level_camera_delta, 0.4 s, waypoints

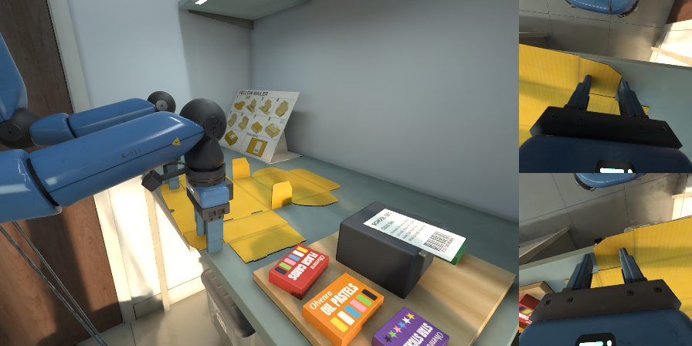R -97 283 418, -3 100 6, -51 -7 86, 50. L -262 283 700, 4 100 -6, -50 7 86, 49. Base. Camera 298, 0 34 94, 100 -1 0

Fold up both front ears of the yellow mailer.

R494500509500500500499 L504500492 B500500500
